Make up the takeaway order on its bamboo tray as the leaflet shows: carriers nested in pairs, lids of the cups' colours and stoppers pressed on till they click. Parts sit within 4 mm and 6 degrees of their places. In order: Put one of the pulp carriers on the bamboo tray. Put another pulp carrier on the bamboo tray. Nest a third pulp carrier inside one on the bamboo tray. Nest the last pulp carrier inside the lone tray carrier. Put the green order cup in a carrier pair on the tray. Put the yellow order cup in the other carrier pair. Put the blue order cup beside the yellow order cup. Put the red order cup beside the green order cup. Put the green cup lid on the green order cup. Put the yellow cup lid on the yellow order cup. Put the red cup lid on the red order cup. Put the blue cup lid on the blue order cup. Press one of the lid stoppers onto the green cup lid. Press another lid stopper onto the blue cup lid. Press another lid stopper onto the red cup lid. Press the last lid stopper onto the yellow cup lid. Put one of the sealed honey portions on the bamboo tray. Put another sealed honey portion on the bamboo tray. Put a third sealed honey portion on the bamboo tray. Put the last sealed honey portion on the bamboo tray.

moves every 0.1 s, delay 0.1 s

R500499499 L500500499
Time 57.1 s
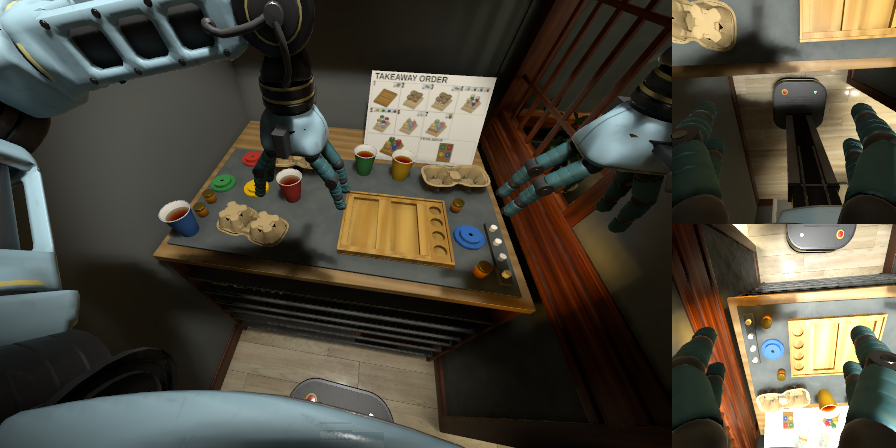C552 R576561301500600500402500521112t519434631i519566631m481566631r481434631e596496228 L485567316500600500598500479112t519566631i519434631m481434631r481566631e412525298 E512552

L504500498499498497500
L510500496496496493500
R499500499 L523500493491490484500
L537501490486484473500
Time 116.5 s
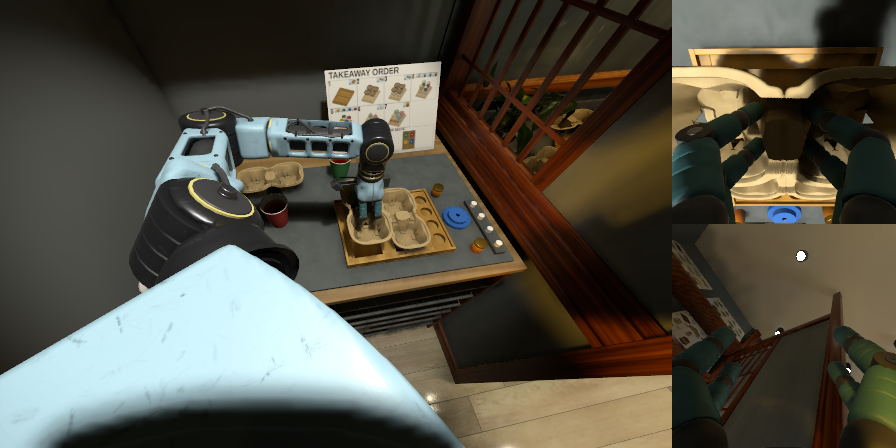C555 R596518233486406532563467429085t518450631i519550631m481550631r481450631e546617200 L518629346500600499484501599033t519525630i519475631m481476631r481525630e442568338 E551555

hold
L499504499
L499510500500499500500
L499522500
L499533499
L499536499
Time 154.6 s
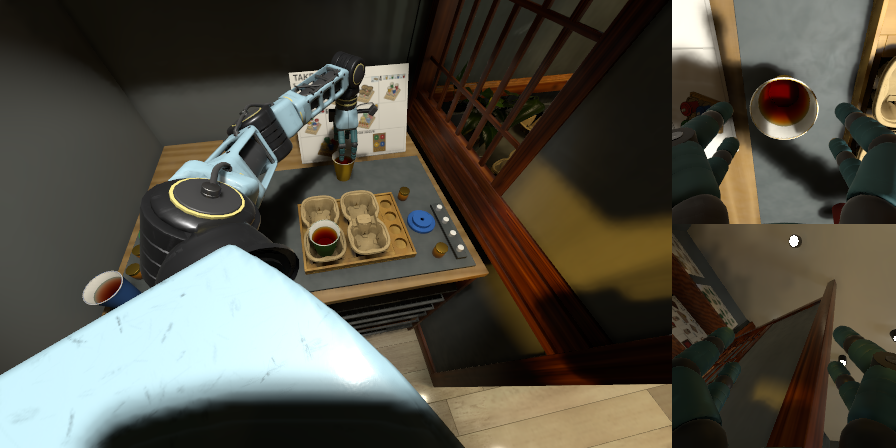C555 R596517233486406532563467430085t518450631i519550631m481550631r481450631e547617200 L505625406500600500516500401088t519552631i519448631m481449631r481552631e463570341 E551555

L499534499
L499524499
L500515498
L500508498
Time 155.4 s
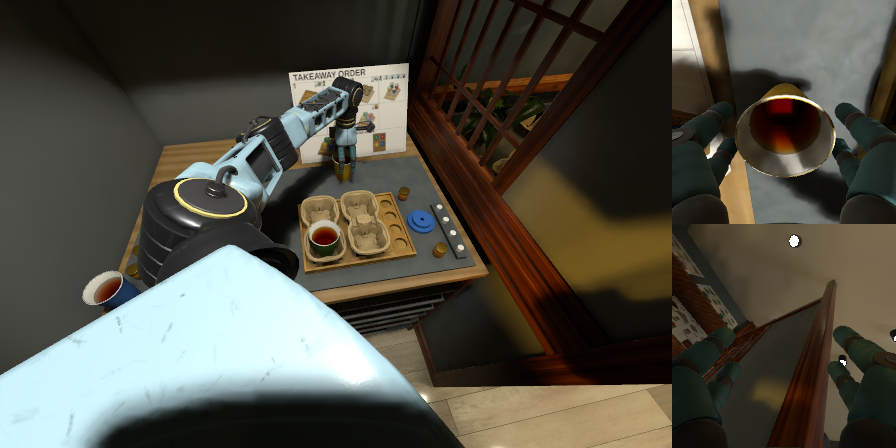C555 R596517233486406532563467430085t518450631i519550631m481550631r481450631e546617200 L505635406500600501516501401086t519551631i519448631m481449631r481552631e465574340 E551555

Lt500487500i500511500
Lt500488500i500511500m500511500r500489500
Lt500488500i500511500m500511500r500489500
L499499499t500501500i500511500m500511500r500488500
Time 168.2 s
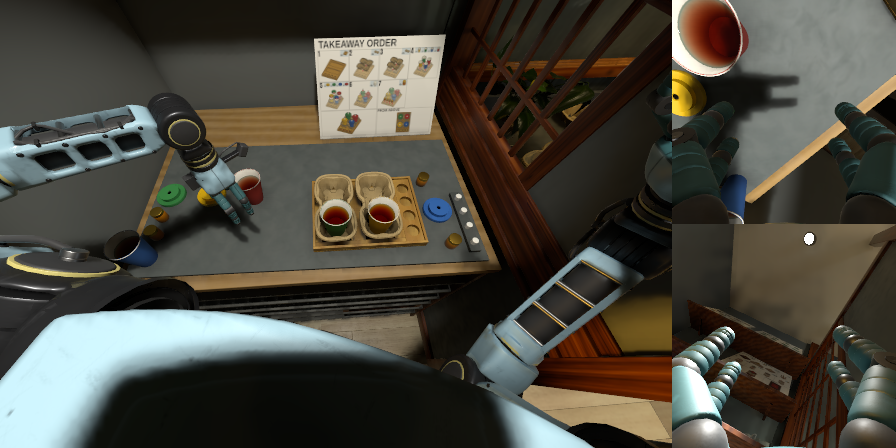C560 R576515288471406519591467477085t518450631i519550631m481550631r481450631e554615233 L432618327500600499571499429087t519552631i519448631m481448631r481552632e381549275 E517560

L411494481501497501500
L412495474501497501500
L414495467501497501500
L417496461
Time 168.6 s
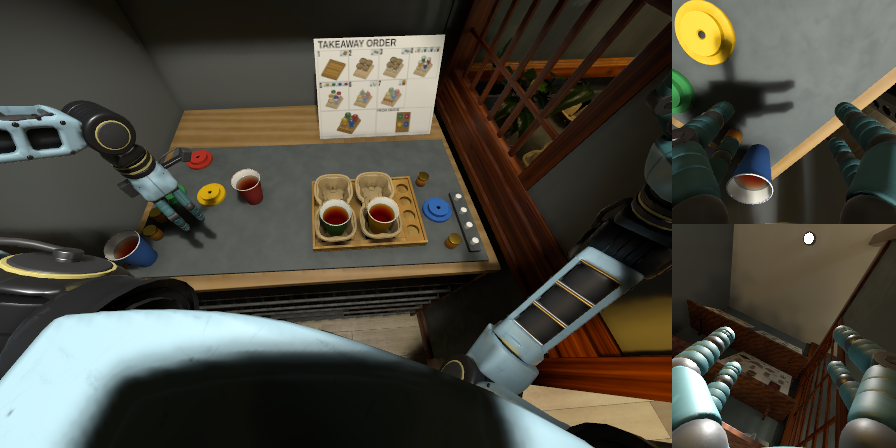C560 R577515288471406519591467477085t518450631i519550631m481550631r481450631e554615233 L400617320501600500573500431087t519552631i519448631m481448631r481552632e382521257 E517560

L421497459500497501500
L427497461
L442498468
L458498476
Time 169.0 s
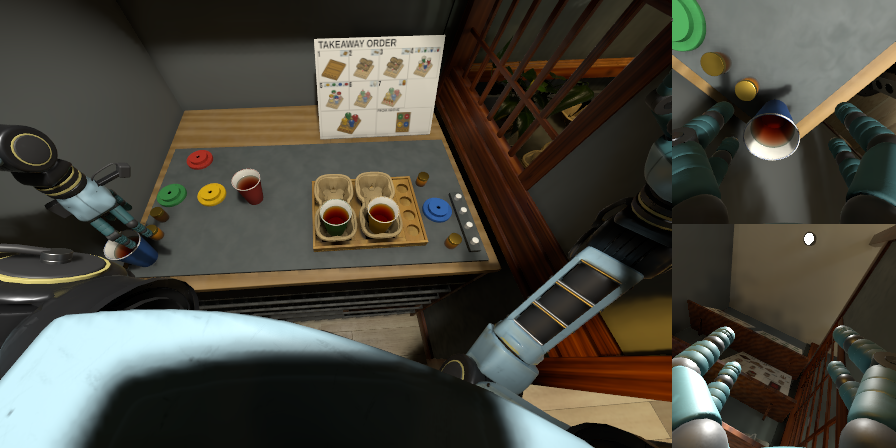C560 R577515288471406518591467477085t518450631i519550631m481550631r481450631e554615233 L377616308500600501574500433087t519552631i519448631m481448631r481552632e384516246 E517560

L476499485
hold
hold
L500499498
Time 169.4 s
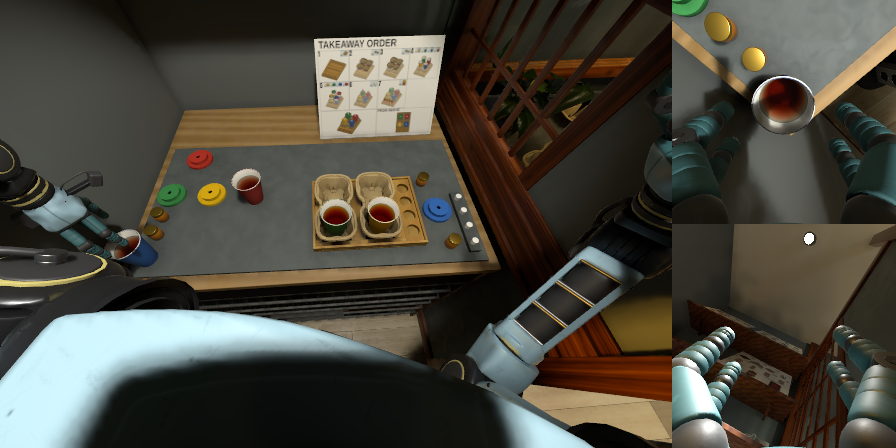C560 R577515288471406519591467477085t518450631i519550631m481550631r481450631e554615233 L370616305500600500574500433087t519552631i519448631m481448631r481552632e384516244 E517560

hold
hold
L500506499500499500500
L500514499
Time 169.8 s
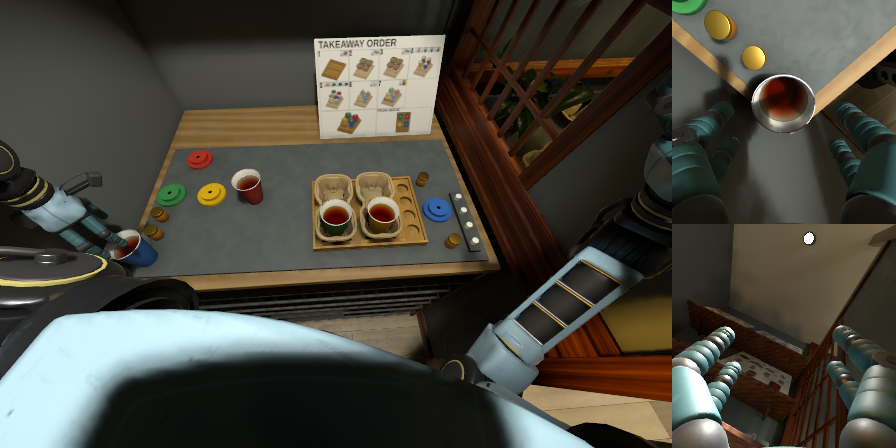C560 R577515288471406519591467477085t518450631i519550631m481550631r481450631e554615233 L370616305500600500575500433087t519552631i519448631m481448631r481552632e384516244 E517560

L500527499
L501536499
L501538499500500500500
L501533498
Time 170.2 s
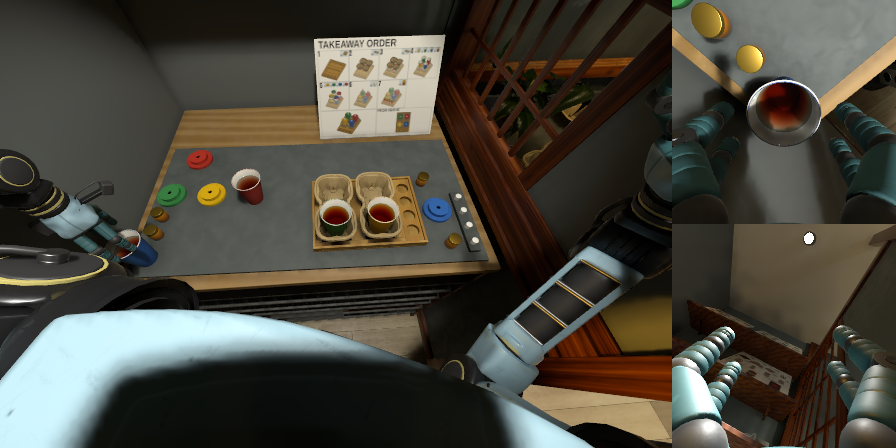C560 R577515288471406519591467477085t518450631i519550631m481550631r481450631e554615233 L370626305500600500575500434087t519552631i519448631m481448631r481552632e382520249 E517560

L501524498
L501516498
hold
hold
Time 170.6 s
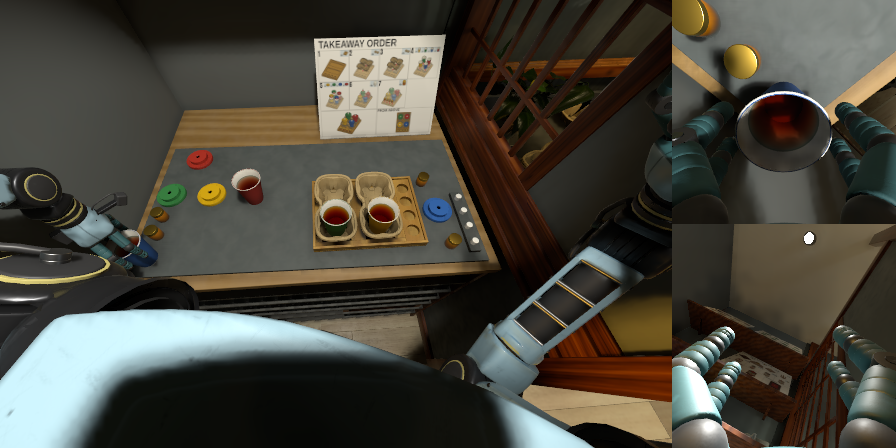C560 R577515288471406519591467477085t518450631i519550631m481550631r481450631e554615233 L370633305500600500575500434087t519552631i519448631m481448631r481552632e381523252 E517560

hold
Lt499495500i500505500m500505500r500496500
Lt499489500i500511500m500511500r500490500
Lt500489500m500511500r500489500
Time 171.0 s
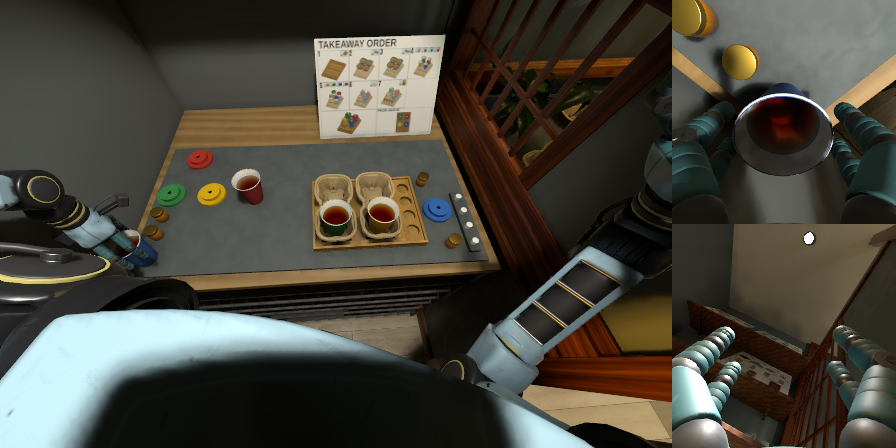C560 R577515288471406519591467477085t518450631i519550631m481550631r481450631e554615233 L370633305500600500575500434079t518547631i519452632m481452631r481549632e381523252 E517560

Lt500489500i500511500m500511500r500490500
Lt500489500i500511500m500511500r500490500
Lt500488500i500511500m500511500r500489500
Lt500501500i500499500m500499500r500489500
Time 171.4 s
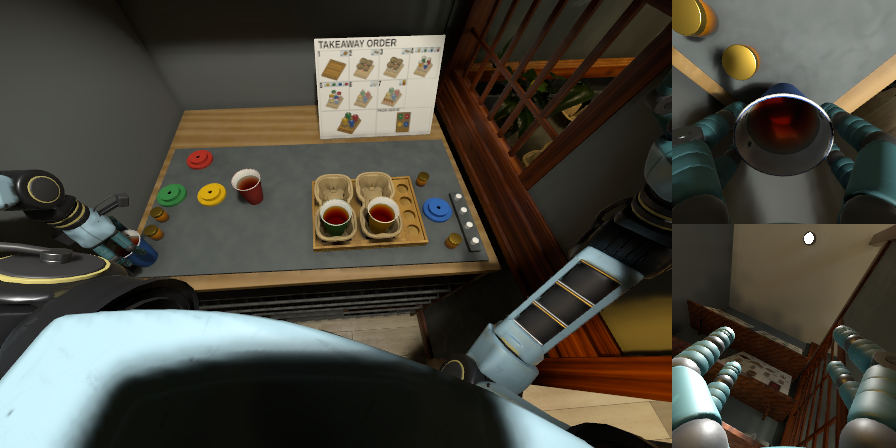C560 R577515288471406519591467477085t518450631i519550631m481550631r481450631e554615233 L370633305500600500575500434058t519537632i519462632m481462632r481538632e381523252 E517560

Lt500498499i500503499m500503499r500498499
Lt500494499i500510499m500510499r500493499
Lt500489498i500518497m500519497r500487497
Lt500488498i500519497m500520497r500484497
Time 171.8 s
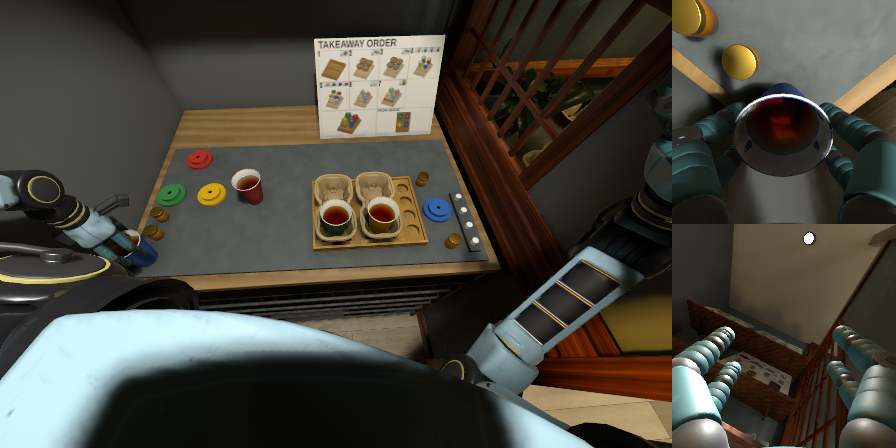C560 R577515288471406519591467477085t518450631i519550631m481550631r481450631e554615233 L370633305500600500575500434057t519536631i519462631m481462631r481537631e381523252 E517560

Lm500518497
hold
hold
hold
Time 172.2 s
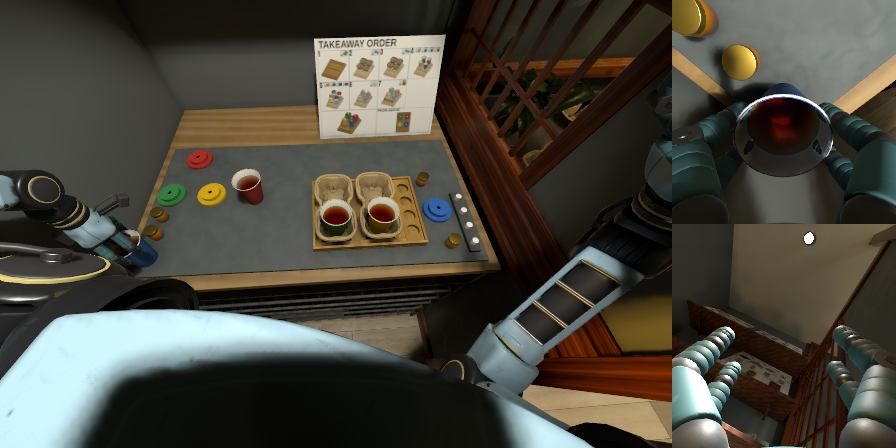C560 R577515288471406519591467477085t518450631i519550631m481550631r481450631e554615233 L370633305500600500575500434056t519536631i519463631m481463631r481536631e381523252 E517560

hold
hold
L501498499
hold
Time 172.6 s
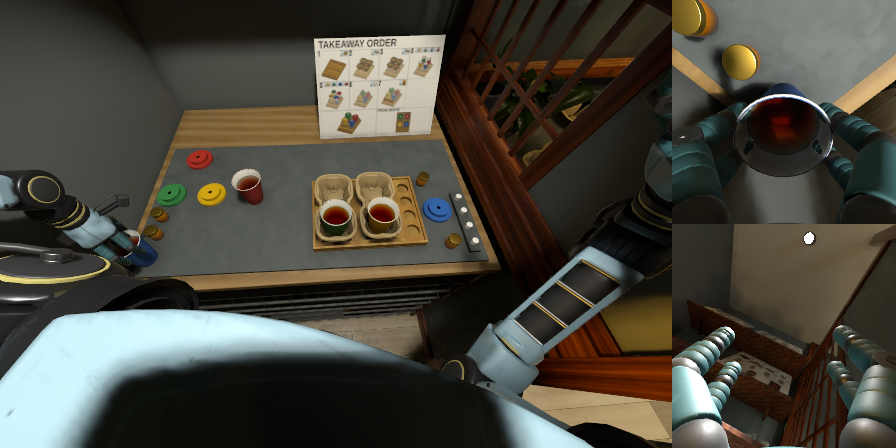C560 R577515288471406519591467477085t518450631i519550631m481550631r481450631e554615233 L370633305500600500575500434056t519536631i519463631m481463631r481536631e381523252 E517560

hold
L503493499
L507487500
L520480505
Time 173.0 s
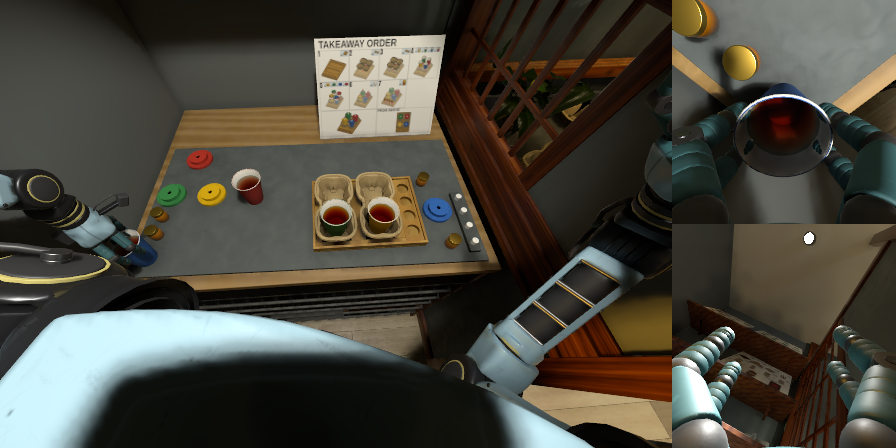C560 R577515288471406519591467477085t518450631i519550631m481550631r481450631e554615233 L371632305500600500575500434056t519536631i519463631m481463631r481536631e381522251 E517560

L536476510
L555476515
L569478519
L577480522
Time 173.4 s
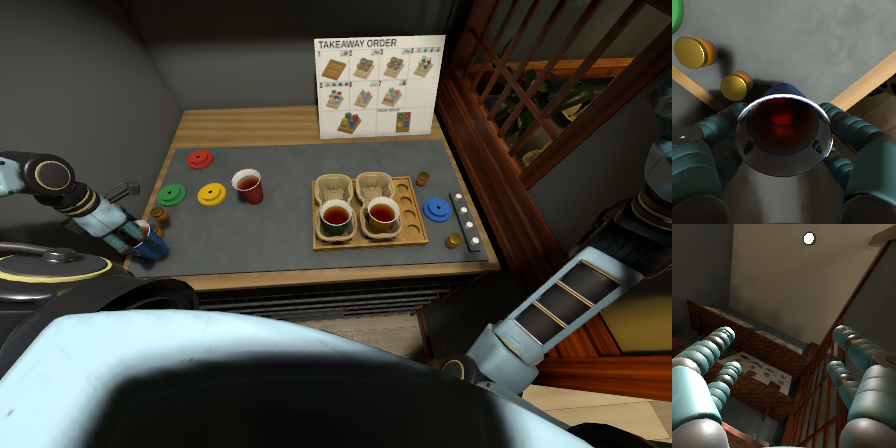C560 R577515288471406519591467477085t518450631i519550631m481550631r481450631e554615233 L385625309500600500575500434056t519536631i519463631m481463631r481536631e383519252 E517560

L581482523
L582483523
L582483523
L583482524
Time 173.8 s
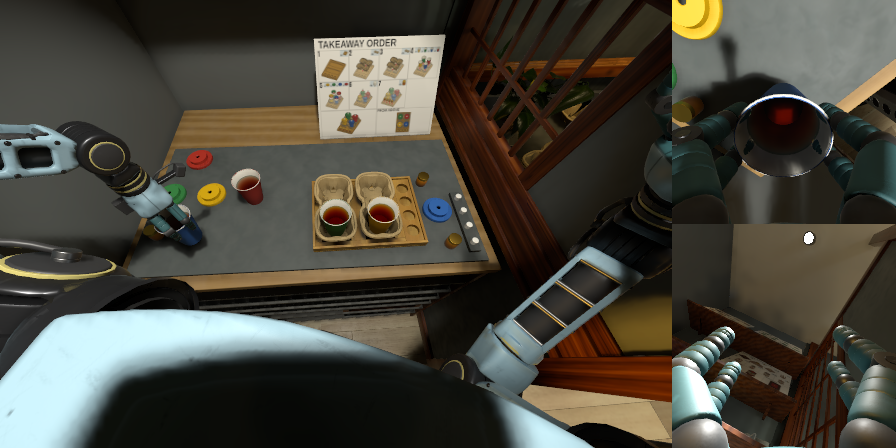C560 R577515288471406519591467477085t518450631i519550631m481550631r481450631e554615233 L411619317499600499575500434056t519535631i519463631m481463631r481536631e381523260 E517560

L583482524
L583482524
L582482525501499499500e517610556
L581482525e538610561
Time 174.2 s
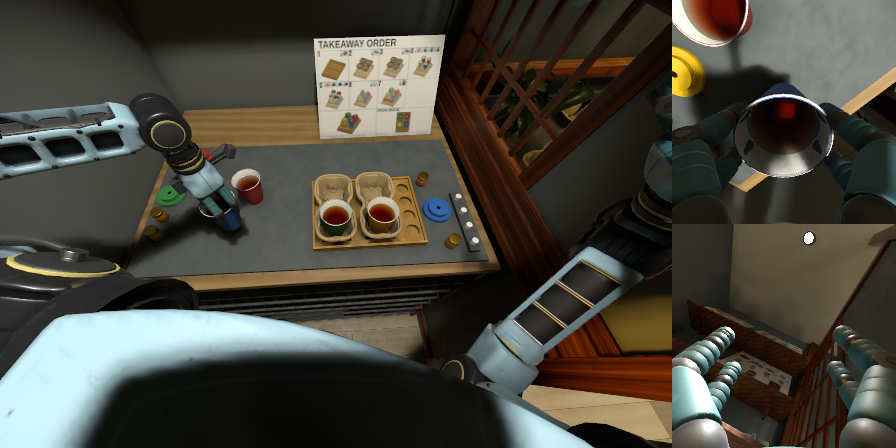C560 R577515288471406519591467477085t518450631i519550631m481550631r481450631e554615233 L437614325499600499575500434056t519535631i519463631m481463631r481536631e381548275 E517560

L582482525e558594564
L585482525e568560566
L586482524e570526564
L586482525e569498560
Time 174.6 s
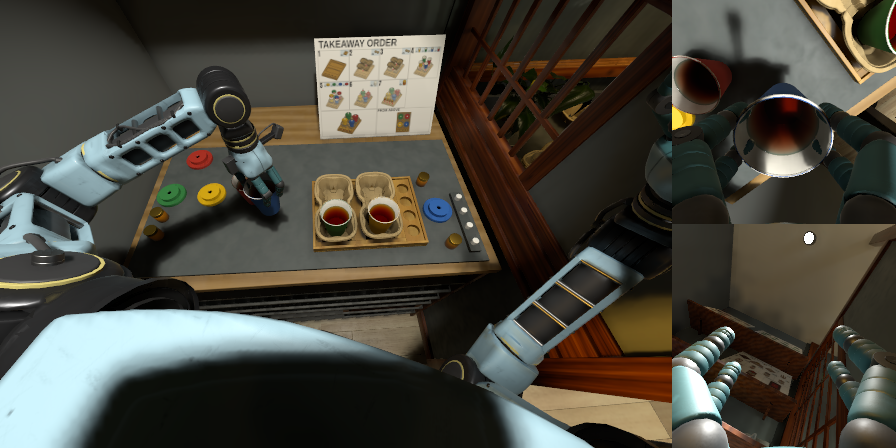C560 R577515288471406519591467477085t518450631i519550631m481550631r481450631e554615232 L462609334500600499576499435056t519535631i519463631m481463631r481536631e399572295 E517560

L584481525e568481554
L582482526e569472547
L581482526e572472538
L582485527e577476529
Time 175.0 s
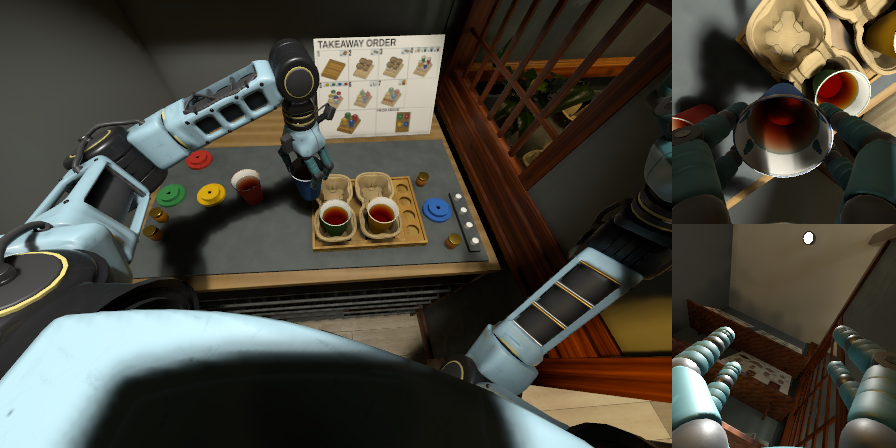C560 R576515288471406519591467477085t518450631i519550631m481550631r481450631e553615232 L488604343500600498575499434056t519535631i519463631m481463631r481536631e421566312 E517560

L582489527
L581498526
L577508524502500499500
L564522520
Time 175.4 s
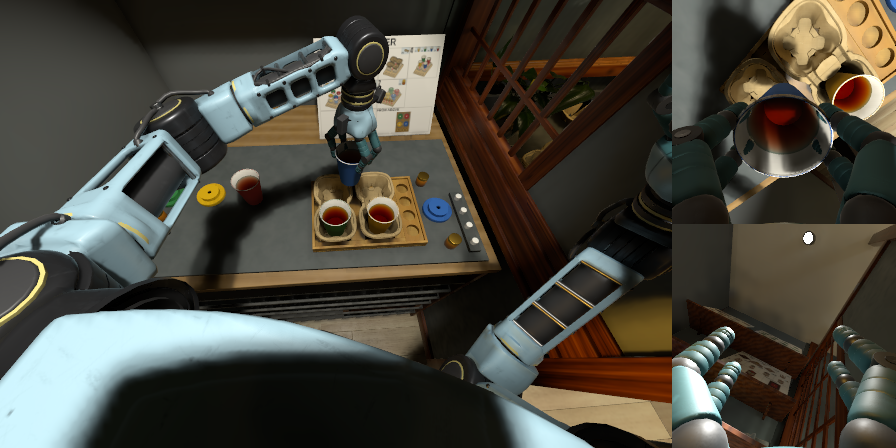C560 R576515287471406519591467477085t518450631i519550631m481550631r481450631e553615232 L514602351499600498575499434056t519535631i519463631m481463631r481536631e448561317 E517560

L547533515
L528534510
L513528505
L504518503
